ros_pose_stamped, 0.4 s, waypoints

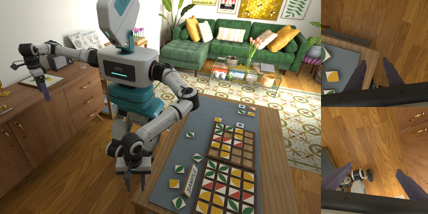R 350 -390 240, 0 0 -100, -42 -91 0, 128. L 560 328 84, 0 0 -100, 45 -89 0, 47. Base. Camera 950 598 818, -76 -32 -57, -40 91 2
right_pose: {position: {x: 0.3501, y: -0.3903, z: 0.2402}, orientation: {x: -0.976, y: 0.216, z: 0.002, w: 0.001}}
right_gripper: {position: 0.1280}
left_pose: {position: {x: 0.5602, y: 0.3279, z: 0.0838}, orientation: {x: 0.973, y: 0.229, z: 0.000, w: 0.002}}
left_gripper: {position: 0.0473}
base: {forward: 0.0000, left: 0.0000, turn_left: 0.000}

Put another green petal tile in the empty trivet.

right_pose: {position: {x: 0.3504, y: -0.3899, z: 0.2405}, orientation: {x: -0.976, y: 0.216, z: -0.001, w: 0.002}}
left_pose: {position: {x: 0.5425, y: 0.3973, z: 0.0838}, orientation: {x: 1.000, y: 0.005, z: 0.000, w: 0.001}}
left_gripper: {position: 0.0553}
base: {forward: 0.0001, left: 0.0000, turn_left: 0.000}
